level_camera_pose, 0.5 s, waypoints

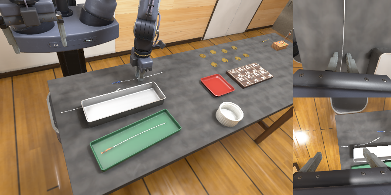R -261 317 454, 0 100 0, 89 0 45, 110. L 33 538 606, 0 100 1, 42 1 -91, 22. Camera 551, 9 74 67, 99 -12 0
R435579363500600500589500545110 L508635401500600501542501409022

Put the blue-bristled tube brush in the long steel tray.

L508635401500600500542500409013
